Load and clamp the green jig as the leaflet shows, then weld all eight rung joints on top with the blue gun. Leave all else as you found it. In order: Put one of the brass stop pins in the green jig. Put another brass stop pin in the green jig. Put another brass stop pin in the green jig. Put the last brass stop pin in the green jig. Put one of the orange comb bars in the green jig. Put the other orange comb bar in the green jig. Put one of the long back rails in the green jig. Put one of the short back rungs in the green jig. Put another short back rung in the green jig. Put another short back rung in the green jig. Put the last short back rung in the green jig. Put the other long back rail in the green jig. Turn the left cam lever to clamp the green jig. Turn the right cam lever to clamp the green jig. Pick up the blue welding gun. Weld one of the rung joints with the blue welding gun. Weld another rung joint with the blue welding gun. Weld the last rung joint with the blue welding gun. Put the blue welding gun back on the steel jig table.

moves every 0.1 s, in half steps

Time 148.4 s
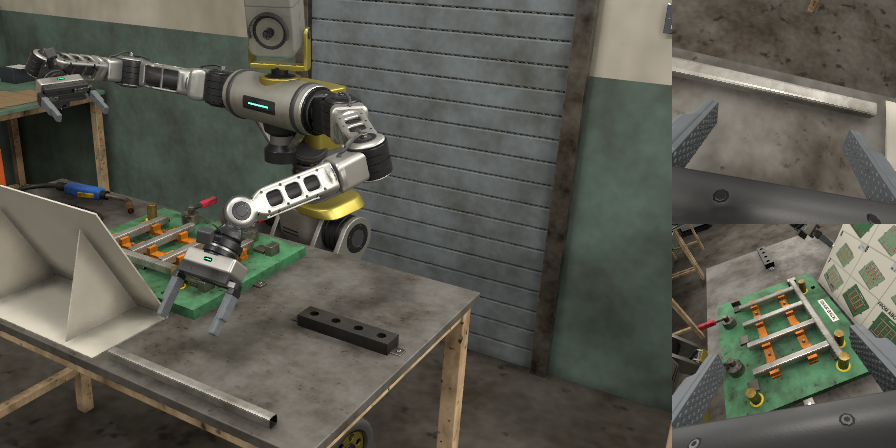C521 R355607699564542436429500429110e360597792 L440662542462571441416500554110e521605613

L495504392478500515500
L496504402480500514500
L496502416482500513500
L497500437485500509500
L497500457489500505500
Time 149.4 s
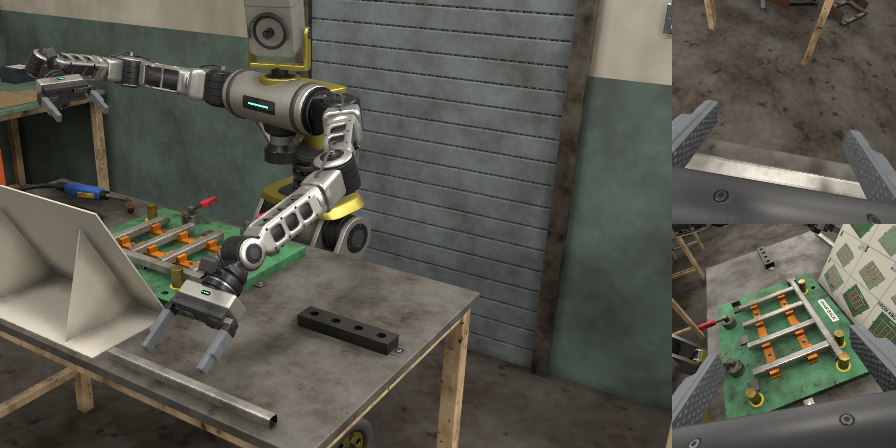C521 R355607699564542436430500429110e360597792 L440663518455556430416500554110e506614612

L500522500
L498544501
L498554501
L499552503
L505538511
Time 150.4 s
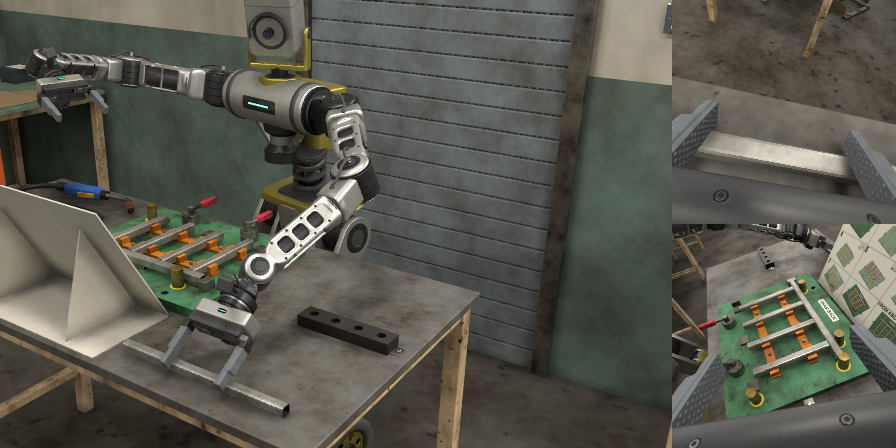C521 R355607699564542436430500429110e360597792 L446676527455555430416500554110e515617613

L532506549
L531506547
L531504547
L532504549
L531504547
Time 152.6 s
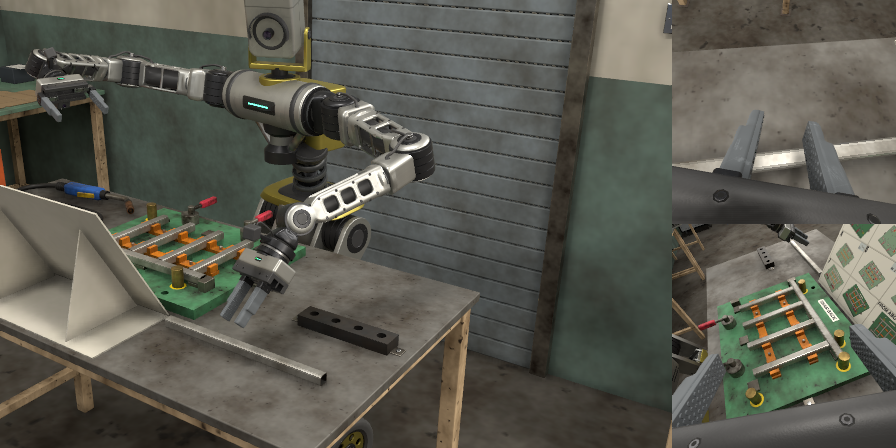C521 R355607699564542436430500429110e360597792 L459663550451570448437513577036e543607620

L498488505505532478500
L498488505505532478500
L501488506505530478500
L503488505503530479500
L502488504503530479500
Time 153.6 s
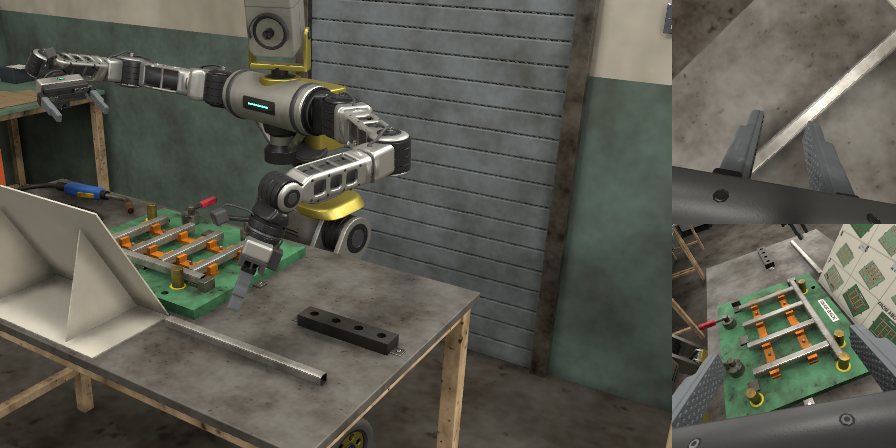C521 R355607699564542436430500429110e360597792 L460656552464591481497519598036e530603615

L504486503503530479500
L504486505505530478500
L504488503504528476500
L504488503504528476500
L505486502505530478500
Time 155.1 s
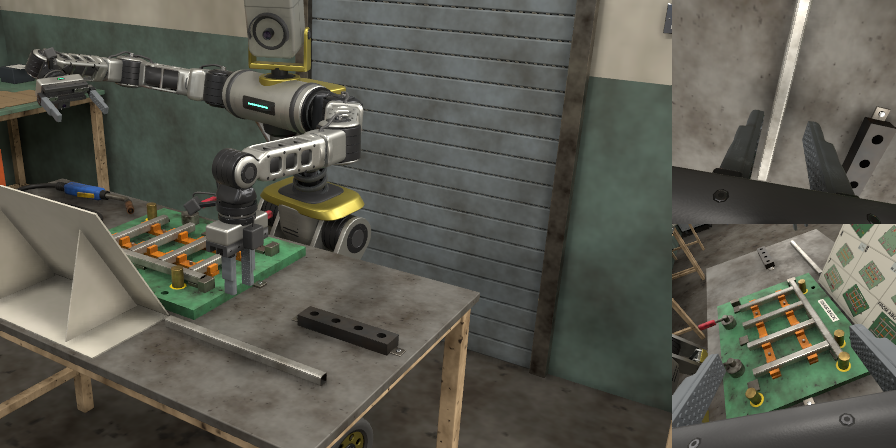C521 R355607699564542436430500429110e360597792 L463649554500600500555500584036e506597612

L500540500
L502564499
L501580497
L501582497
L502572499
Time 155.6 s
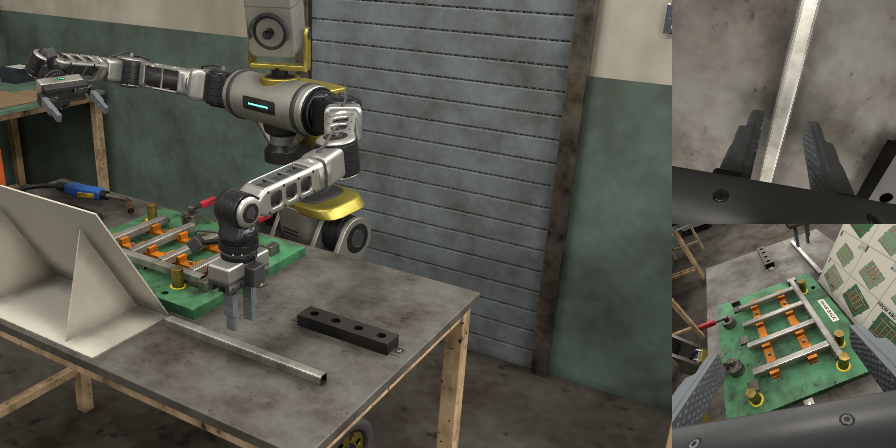C521 R355607699564542436430500429110e360597792 L463666553500600500554500584036e506605612

L500560500
L500552500500500500500
L500542500
L500532500
L500520500
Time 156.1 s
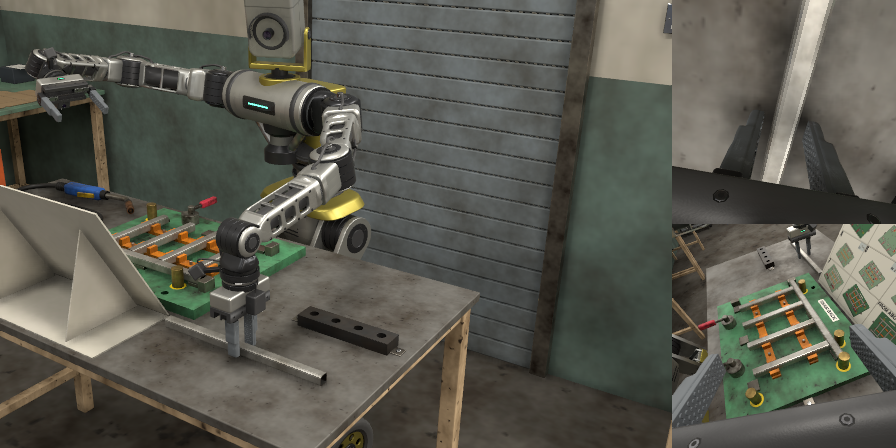C521 R355607699564542436430500429110e360597792 L463680554500600500555500584036e503611612

hold
hold
L500500500500500500464
hold
hold
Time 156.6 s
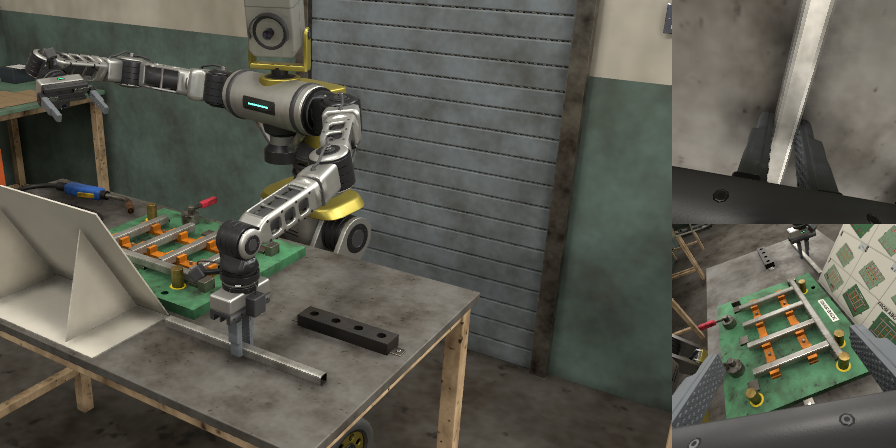C521 R355607699564542436430500429110e360597792 L463680554500600500555500584020e503611612

hold
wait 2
L500472500
L500442500
L497414508e522454494
L493406523e533448495
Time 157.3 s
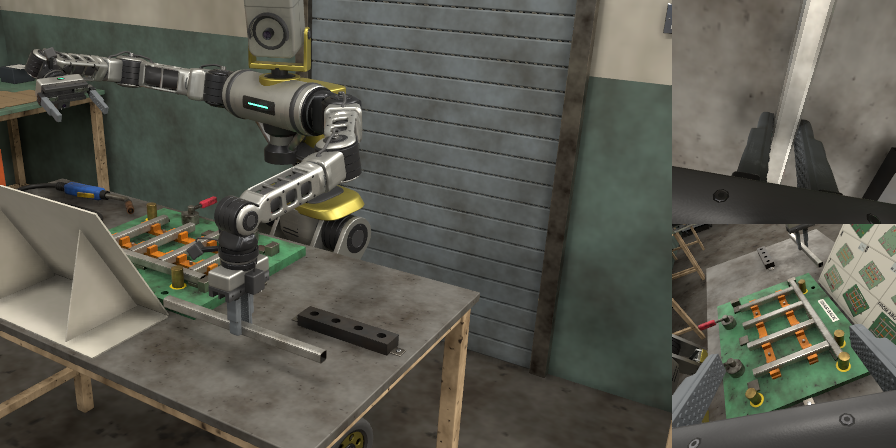C521 R355607699564542436430500429110e360597792 L463667555500600500555500584020e506606612

L485426553
L479458583
L475484598
L474494605
L472498606
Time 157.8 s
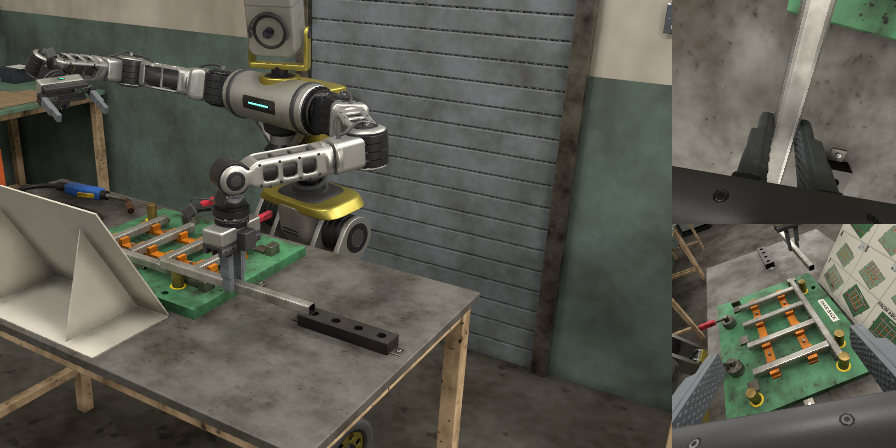C521 R355607699564542436430500429110e360597792 L458659576500600499554501584020e520600612

L472498604
L470500605
L471500607e496492500
L472500606
L472498606
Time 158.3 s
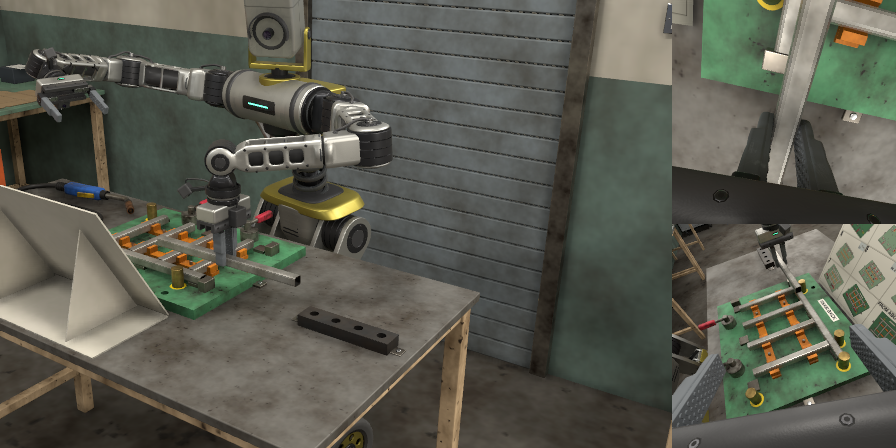C521 R355607699564542436430500429110e360597792 L449659607500600499554501584020e522598613

L470498605
L472500604
L472500604
L472498604
L472498604e440490499
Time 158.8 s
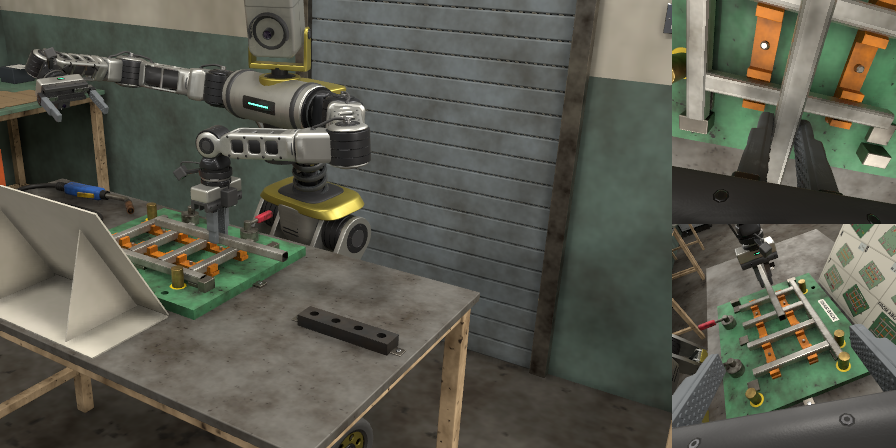C521 R355607699564542436430500429110e360597792 L442659633500600500554500584020e511598612

Re500498500 L472498604
L473498603
L474498605
L474500605
L473498601
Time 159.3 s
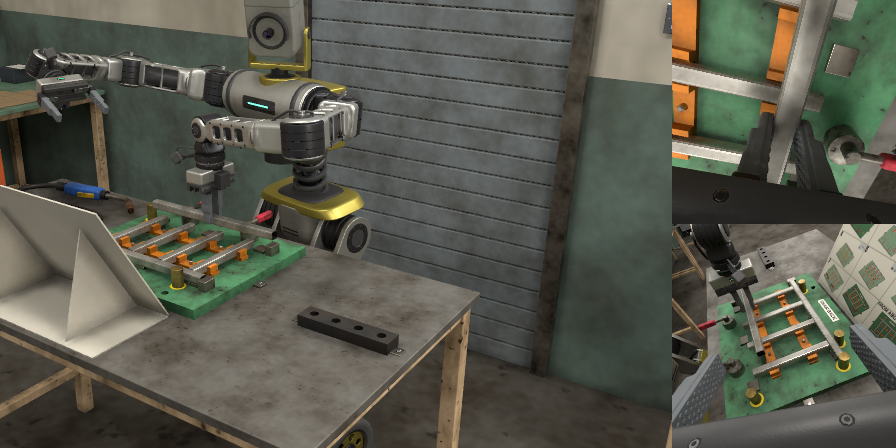C521 R355607699564542436430500429110e360597792 L434659665500600500554500584020e489596615

L476500591
L481504577
L485510553
L489516529
L496512511
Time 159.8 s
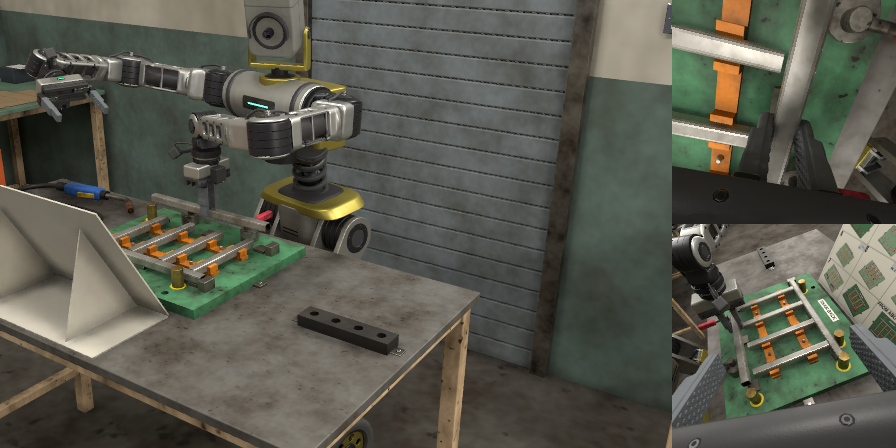C521 R355607699564542436430500429110e360597792 L430662680500600500554500584020e472598622

hold
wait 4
L502498499
hold
hold
hold
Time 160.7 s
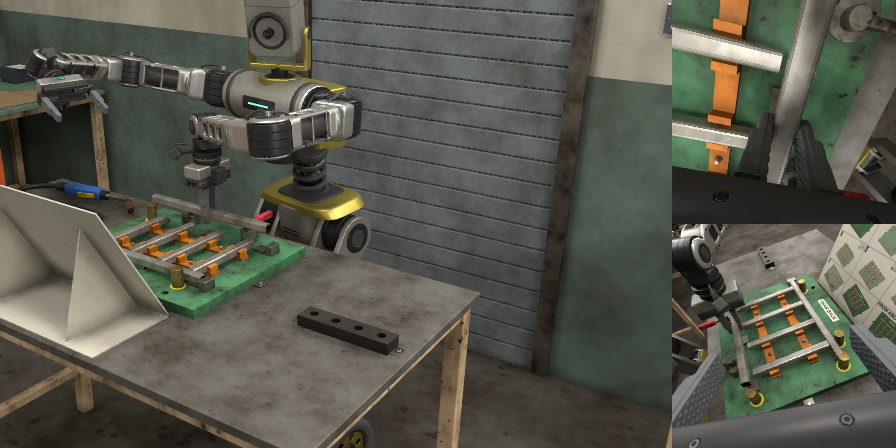C521 R355607699564542436430500429110e360597792 L430662680500600500555500584020e472598621

L500510500
L502524499
L500528500
L498526501
L499524503
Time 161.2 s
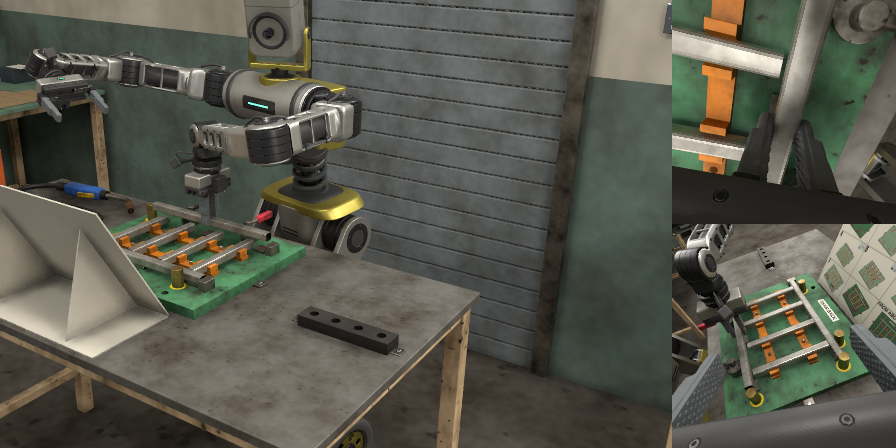C521 R355607699564542436430500429110e360597792 L430668680500600500555500584020e471602622

L500522500
L500518500
L500512500
L500506500
hold
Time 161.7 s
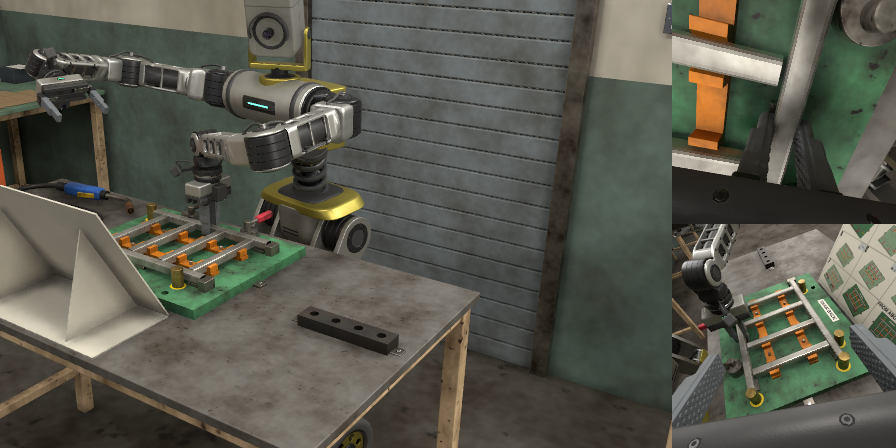C521 R355607699564542436430500429110e360597792 L430673680500600500555500584020e471604622

hold
L500500500500500500514
hold
hold
hold
L500498500
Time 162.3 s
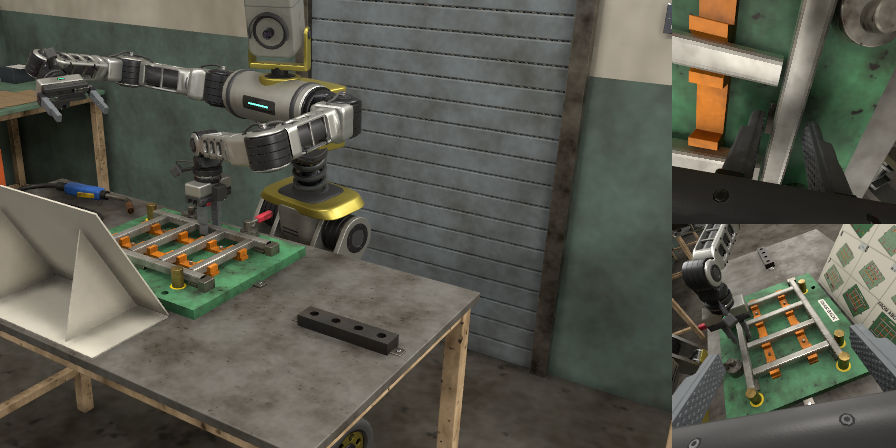C521 R355607699564542436430500429110e360597792 L430673680500600500555500584034e471604622

L500482500
L500462500
L500442500
L500432500
L500436500
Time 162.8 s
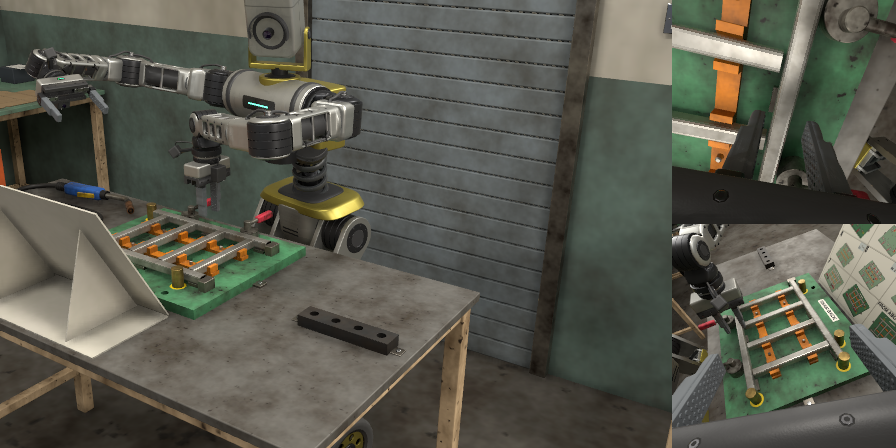C521 R355607699564542436430500429110e360597792 L430659680500600500555500584034e472598621

L500448500
L500462500
L500474500
hold
L500498500
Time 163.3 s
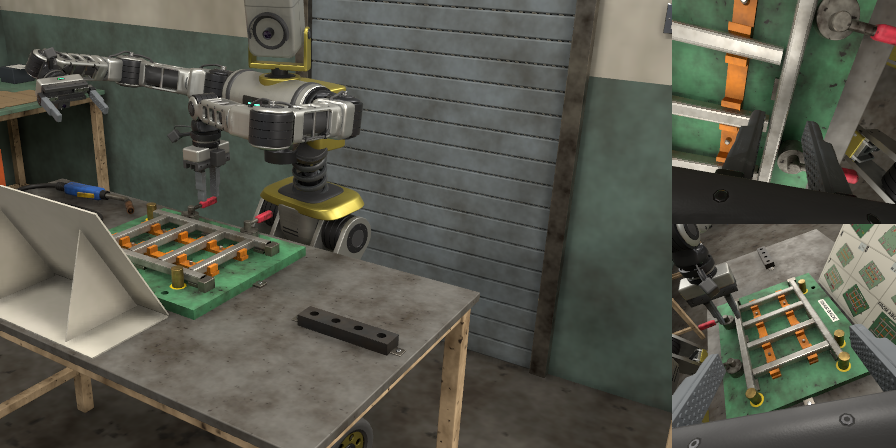C521 R355607699564542436430500429110e360597792 L430651680500600500555500584034e473593621

L500500500
hold
B499500501
B492500507
B478500519
B463499532
R505496502 L505498502 B452498541
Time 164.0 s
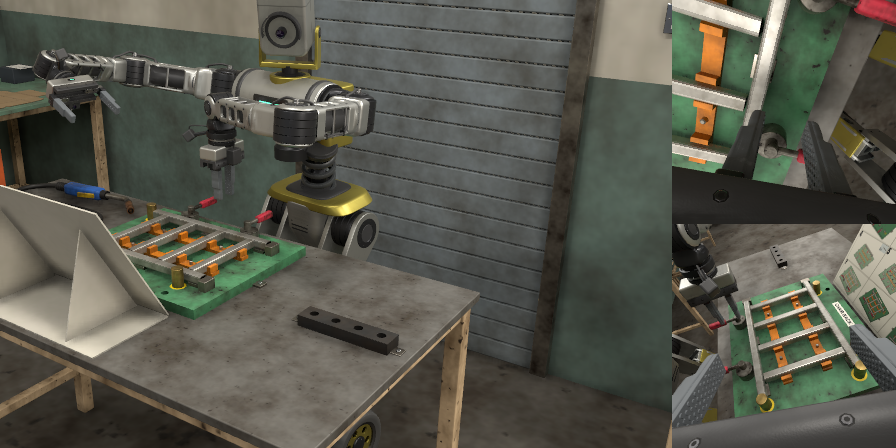C521 R365607699569542441435500424110e363597792 L442652685500600500549500587034e484593628

B445498547
L500500500500498500500 B444498549
R502500499 B448498546
B456498539
R497502499 B468498528
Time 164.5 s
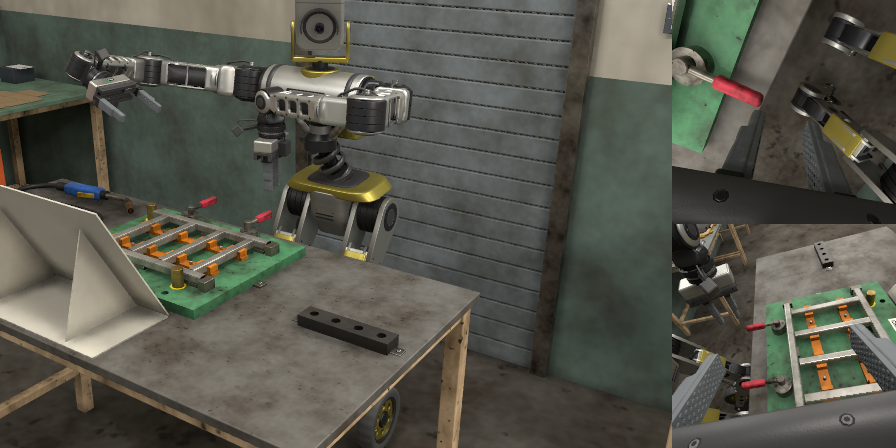C521 R390606702578542453448500414110e372597794 L468651702500600500532500595034e521593653

B483499515
R496502500 L497502499
hold
hold
hold
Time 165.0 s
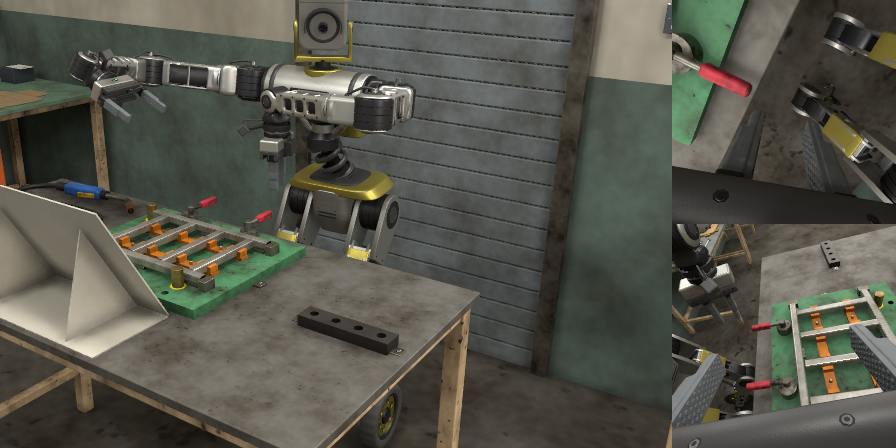C521 R392607703578542454449500414110e373597794 L470652703500600500531500595034e525593657

hold
hold
R478500515500512500500 L478510491500500500466
R455500530497524499500 L453524480
R438500542497532499500 L444540475
R433500545497536499500 L447552472
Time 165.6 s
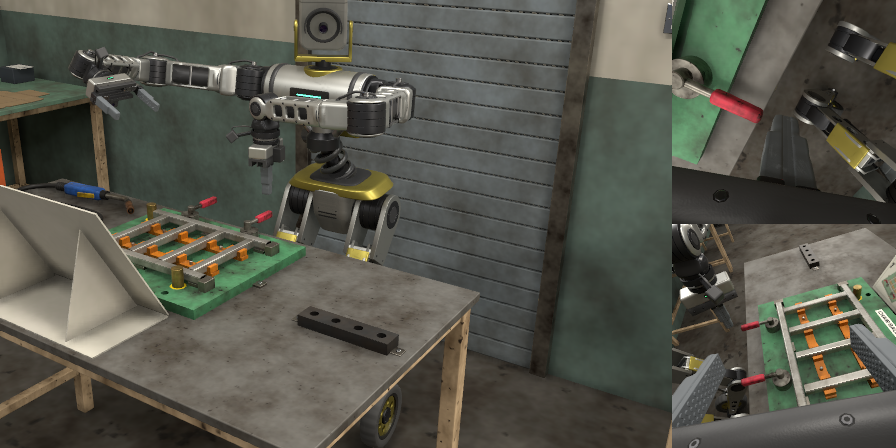C521 R383607709571541442437500422110e375599804 L462657700500600500531500595000e521596658

R429498547497538499500 L471562472
R428500549497536499500 L499562474
R428500549498536501500 L530542470
R427500548498538501500 L553516462
R430500548497538499500 L557504453
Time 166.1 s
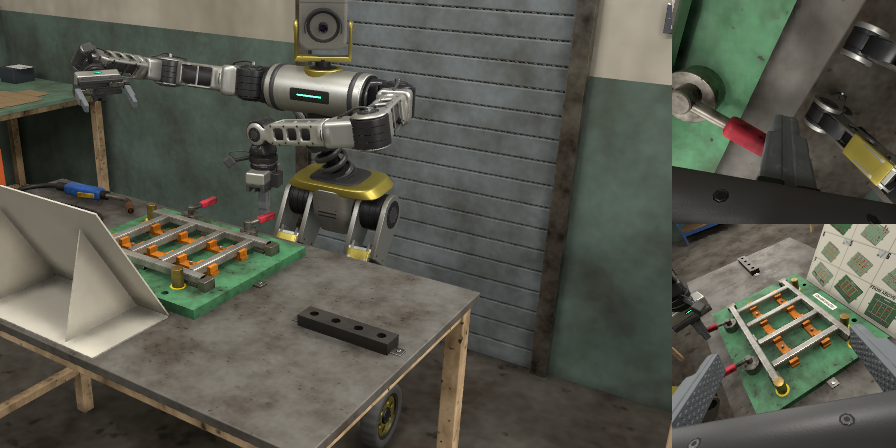C521 R365607721549540422416499446110e382602820 L462669693500600500531500595000e526603657

R428498549499536498500 L551502445
R426498550499536498500e524512533 L539500437
R426500550497538499500e526516532 L526500433
R426500550498538501500 L511500439
R427500552498538501500 L502500448
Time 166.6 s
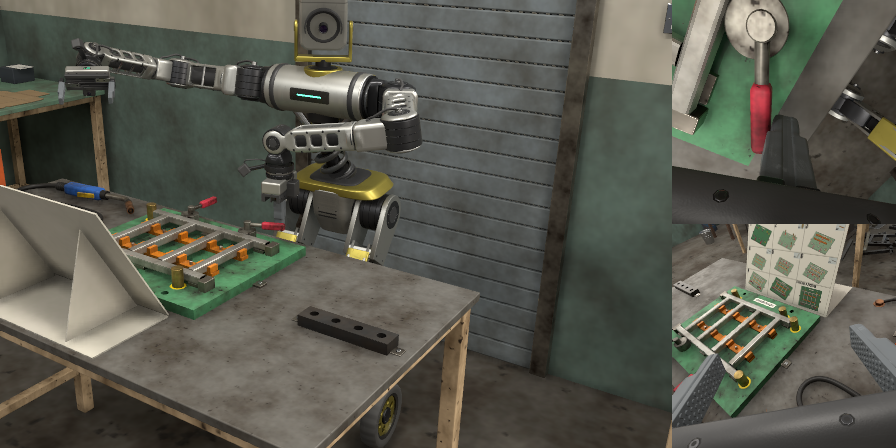C521 R345606734518537409402499480110e389605830 L473669677500600500531500595000e541602655

R425502553497538499500 L496500460
R425500553497538499500 L494500469
R425498553497536499500 L495500480
R428498554498536501500
R430500553498536501500e509504509
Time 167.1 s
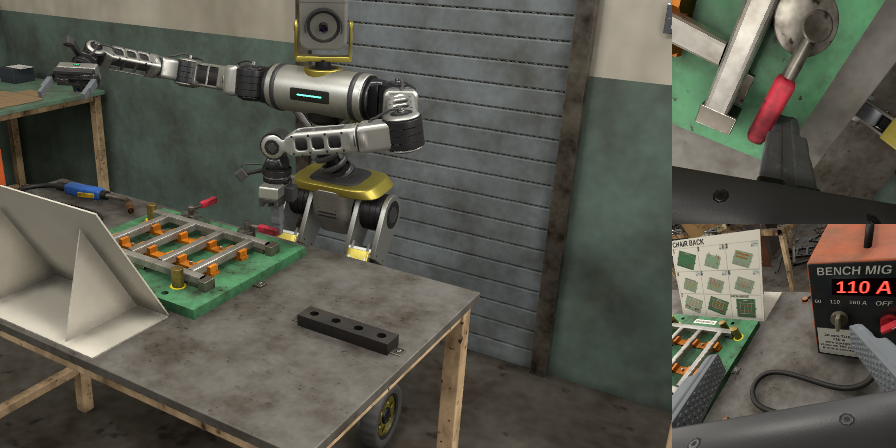C521 R325606749486535407401500515110e393605835 L472669669500600500531500595000e542602655

R434500549497534499500e508506507
R449500537499526498500
R466500527500518500500
R484500512500510500500
R494500505500504500500
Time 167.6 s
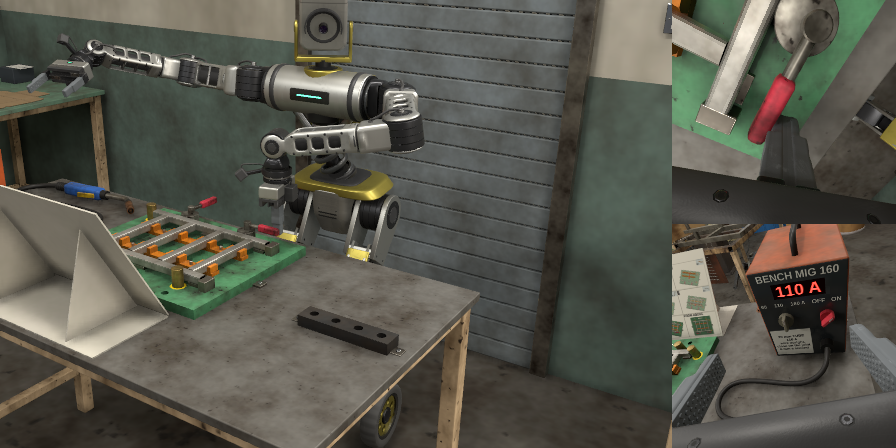C521 R311606760464534413408500539110e395605836 L472669668500600500531500595000e542603655

hold
hold
R506516499507488501460 L506500526
R513530500515476504460 L508500554499500503500e497496499
R517536503516470506463 L489502576502500510500e484498499
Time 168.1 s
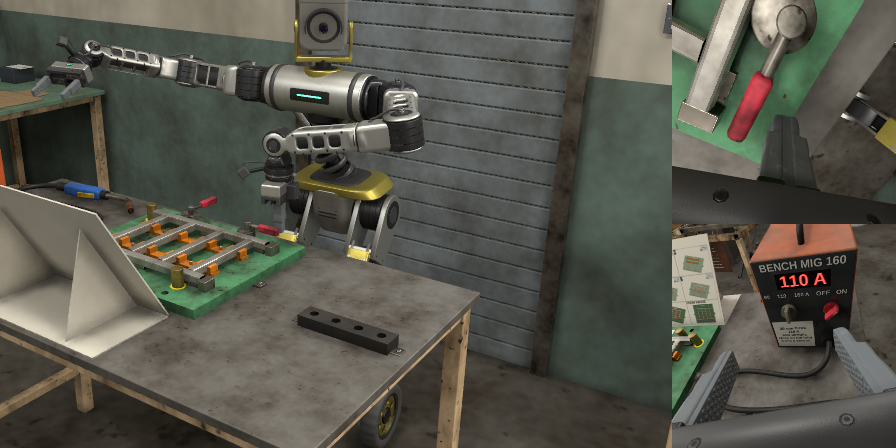C521 R312609760468537413406498533084e393605835 L473669672500600500531500595000e542602654

R518536505516468506500 L463504586506500517500
R518538505518468505500 L436508581508500523500
R517538503520468504500 L417508572510500526500
R516538506520468504500 L410506567511500528500
R516538506518468505500 L407506566510500531500
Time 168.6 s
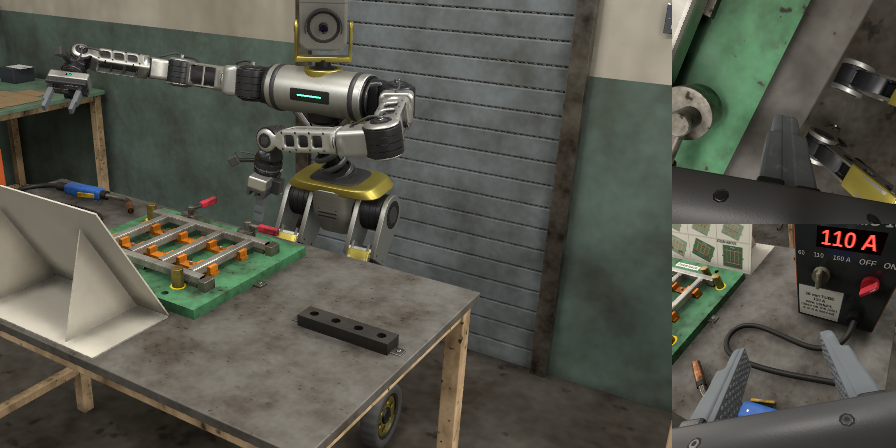C521 R316619761493551414401490503062e388604828 L458671693481598506531500595000e530608656

R517540508518468505500 L406506564510500531500
R515538508518468505500 L408506563509500529500
R515538508518468505500 L414504561508500527500
R515538508520468504500 L421500557507500525500e450526526
R515538508520468504500 L428496549505500515500e445512528
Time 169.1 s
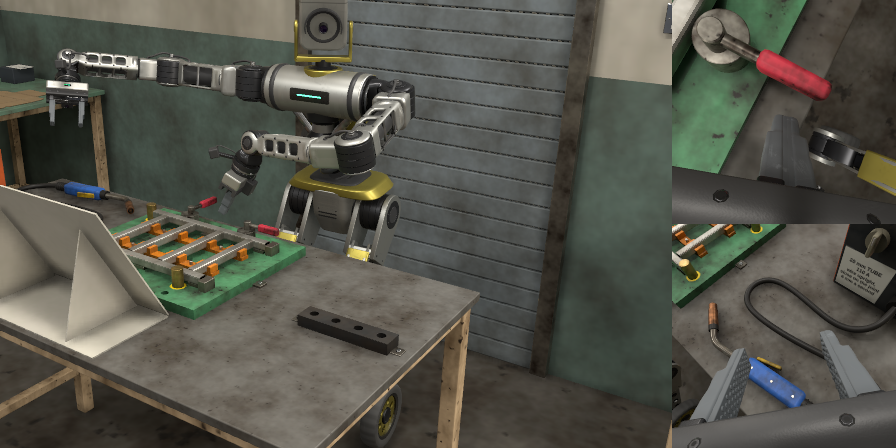C521 R321630764517566427406488467062e382602820 L431672712455588515531500595000e515617662

R515538508518468505500 L433492540
R514538511518470505500 L430492531
R514536511518468505500 L428494521
R516536510518468505500 L430492506
R514538511520468504500 L433492494
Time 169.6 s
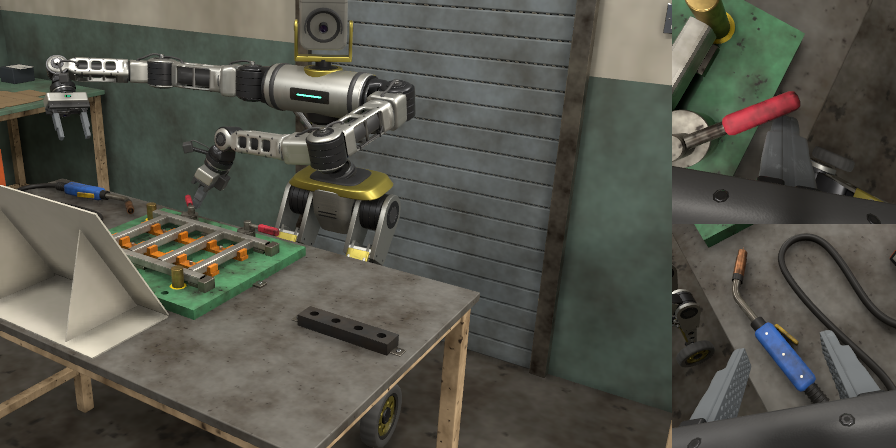C521 R325640767533578447421492439062e378601811 L412671719454587515531500595000e499618672

R512538512520468504500 L445492486
R511536510518470505500 L458492482
R511530510515474504500 L468494480
R508522507511480504500 L475494481
R504512503506488504500 L486496489
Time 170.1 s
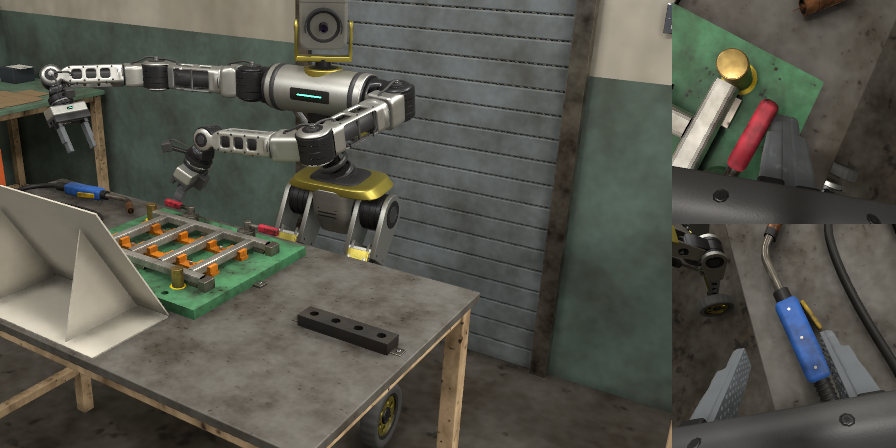C521 R328649769540586469440499420062e376602805 L401669715453587516531500595000e493617677

R501504502503496501500
hold
hold
hold
hold
L518482505501498502540
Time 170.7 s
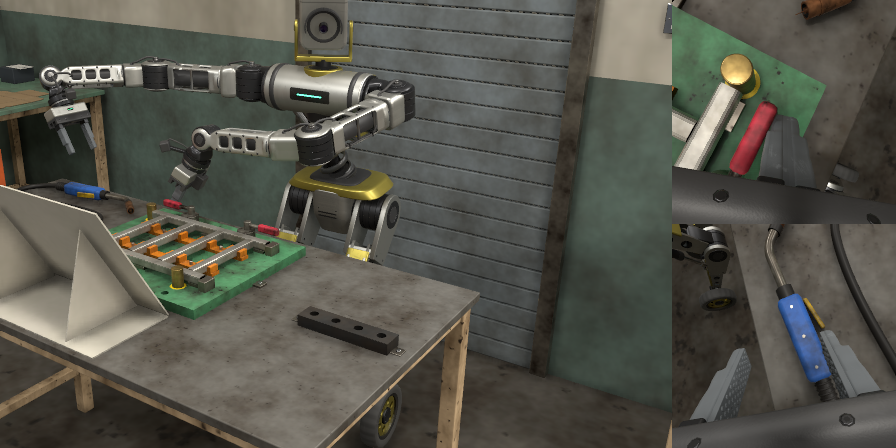C521 R328650770541586471441500419062e376602805 L401669714453587516531500595000e493617677

L536460512501498502540
L547436502500500500540
L544414475496498502528
L543408469495500504500
L534408464488502508500
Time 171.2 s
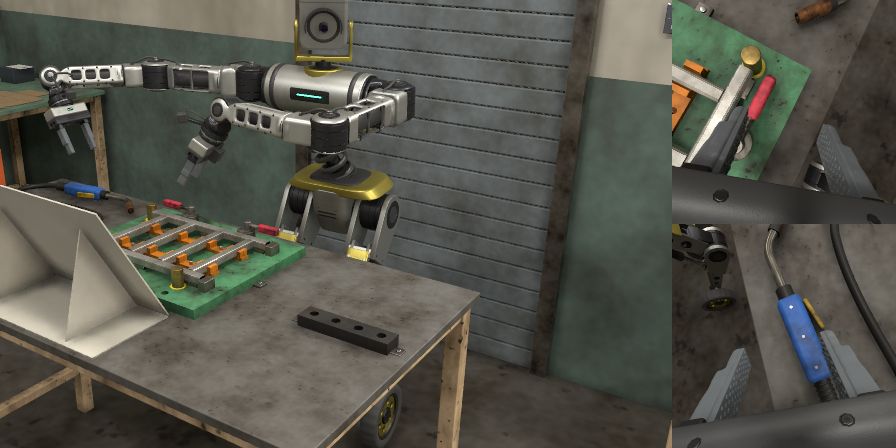C521 R328650769541586471441500419062e376602805 L412651712450586514530502595062e501607668

L520416458480504514500
L508426452475504518500
L499438452474504521500
L495446452473504522500
L491450453472504524500
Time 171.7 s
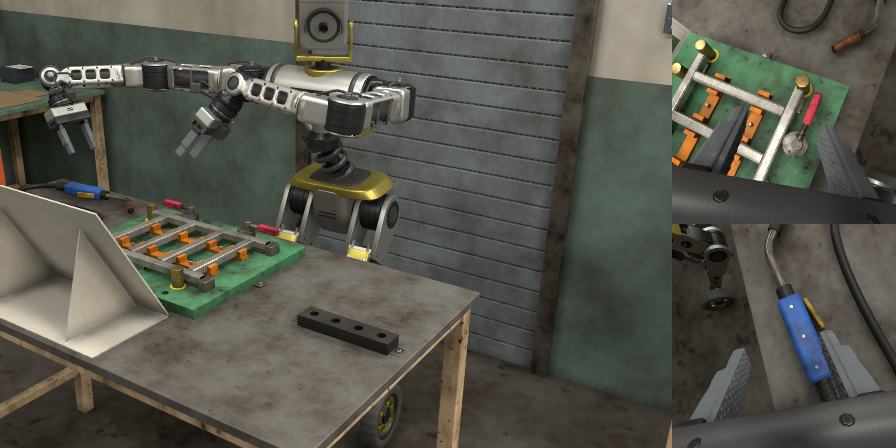C521 R328650770541586471441500419062e376602805 L414631700436577497531529590062e510596663

L489452454472504524500
L489454454473504522500
L488454457471504523500
L488454457472502524500
L491454458474502524500
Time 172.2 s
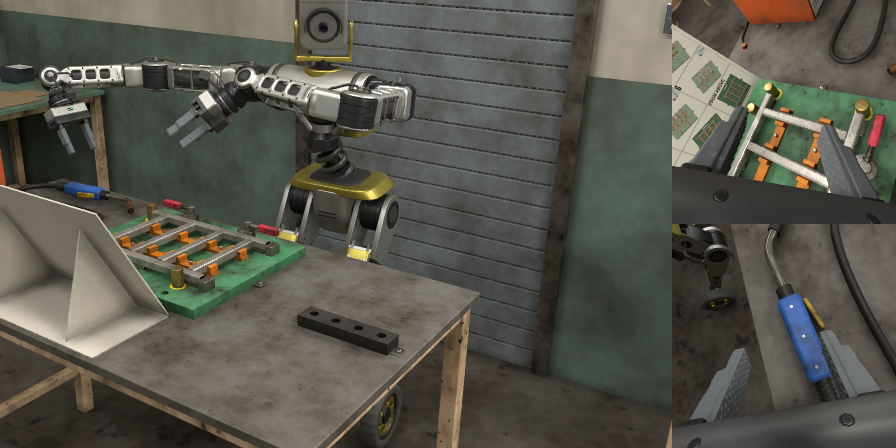C521 R328650770541586470441500419062e376602805 L411617686419555480523561576062e516593661

L492462464478504519500e522488494
L493472472483504515500e517494494
L497484484491500509500
L500494496497500504500
hold
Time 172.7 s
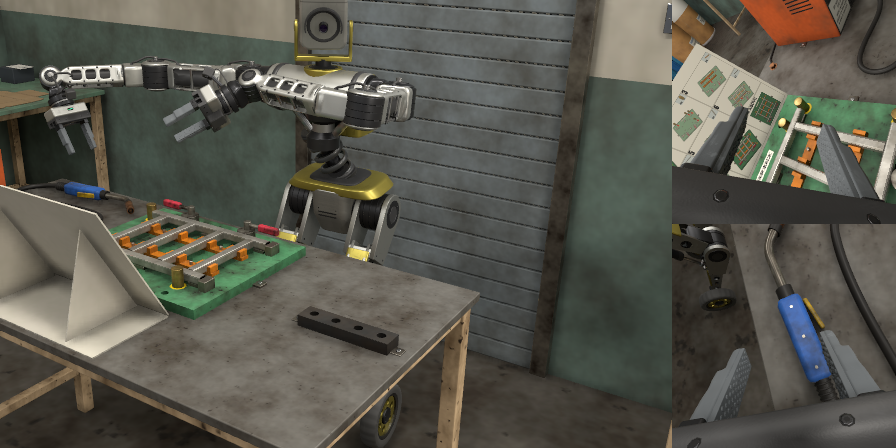C521 R328650770541586470441500419062e376602805 L410611681414545476518571568062e520592659

hold
hold
hold
L498500501
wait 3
B505500498
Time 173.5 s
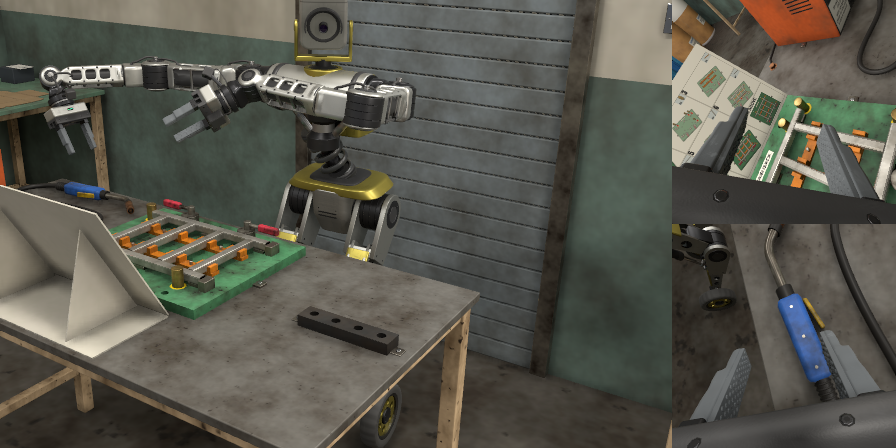C521 R328650770541586470441500419062e376602805 L409611681414545476518571568062e520592659

B517500492
L498502496 B530500485
B536499482
B531499484
B517500492
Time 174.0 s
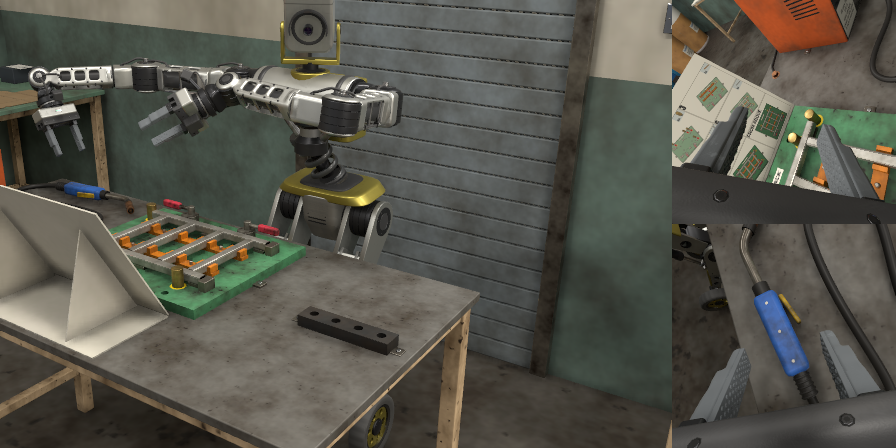C521 R321650765539586469437500422062e370602799 L397612673413546481522570568062e507592646

hold
hold
hold
hold
hold
hold
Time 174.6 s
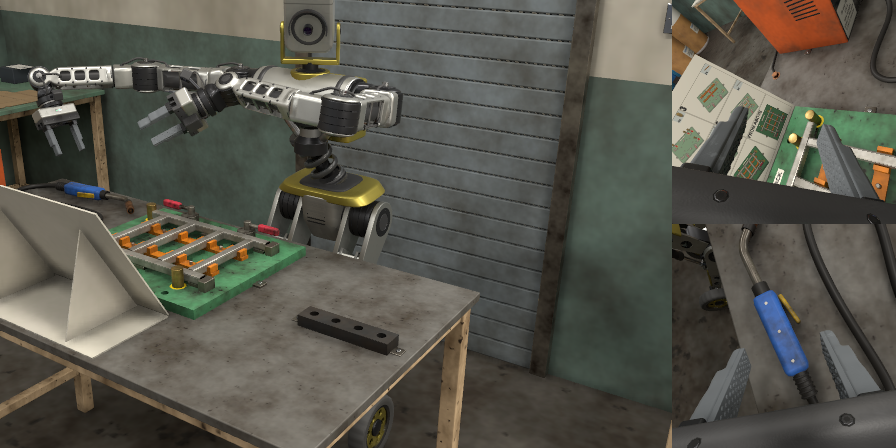C521 R321650766539586468437500422062e370602798 L397611673413545481522571567062e506592646

R503522501500492500500
R506546499500484500500
R508566498500478500500
R509576500500476500500
R509572500500478500500
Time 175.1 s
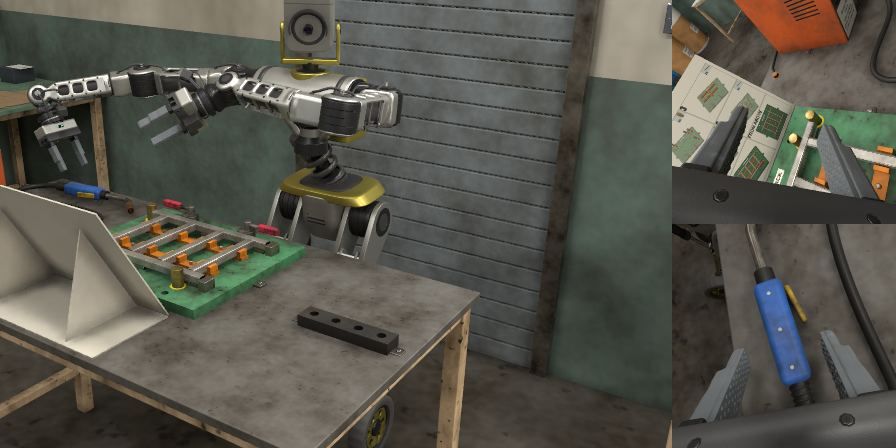C521 R323663766544586475450500414062e369605794 L397611673413545481522571567062e506592645

R506562499501484502500
R506552499501492502500
R506544499500496500500
R504536498
R502528499
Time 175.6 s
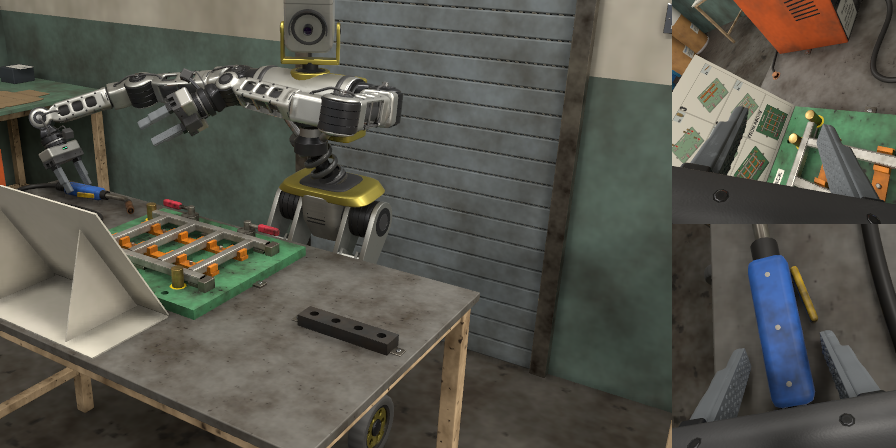C521 R325676765545586479457500410062e368611790 L397611673413545481522571567062e506592645

R500516500
hold
hold
R500498500500500500460
R500500500500500500460
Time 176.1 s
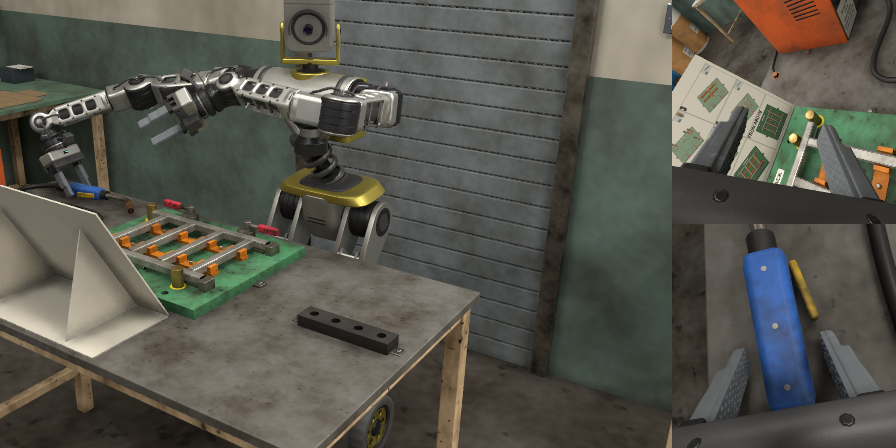C521 R325679765545587479457500410062e368611789 L397611673413545481522571567062e506592645

R500500500500500500460
R500500500500500500490
R500500500500500500490
R500500500500500500490
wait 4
R503476496502502499500 L503500501
R506452493503504496500
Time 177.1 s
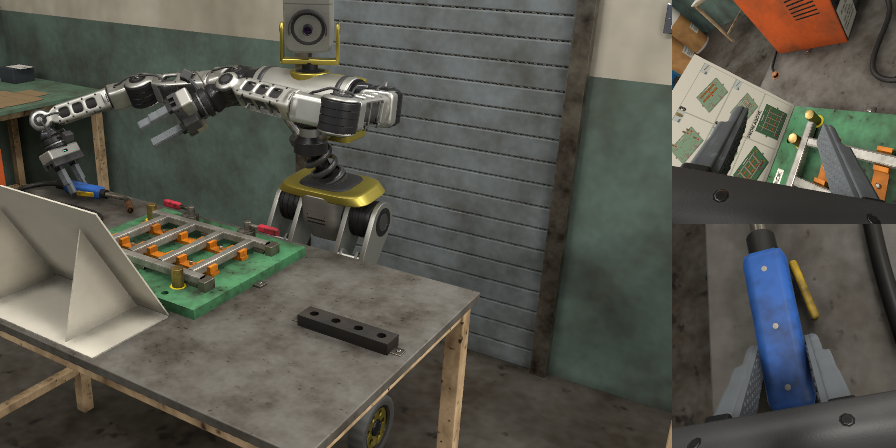C521 R325678765545587479457501410037e368610790 L397612673413545481522571567062e506592645

R516438482506512490500
R524436471513518485500
R529442464517522481500
R534448460517524479500
R533452458517524479500
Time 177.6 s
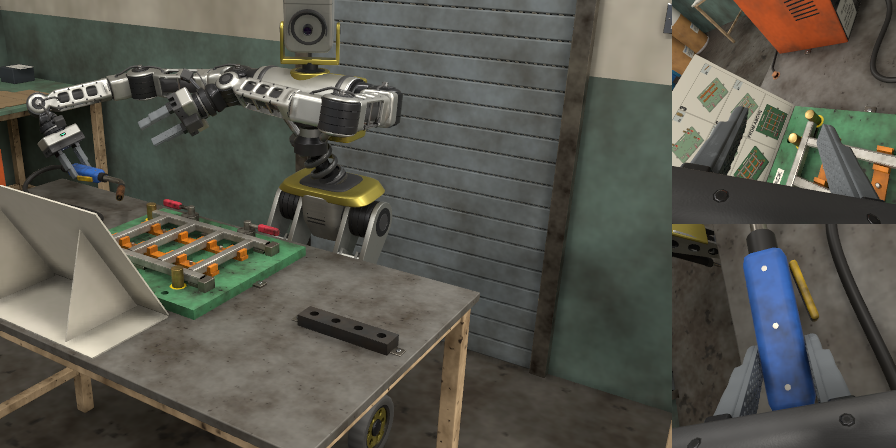C521 R332662756553583482441521422037e369606793 L398611673413545481522571567062e507592645

R531452459518524478500
R533454458518524478500
R533454458517524479500
R531454459517524479500
R531454459517524479500
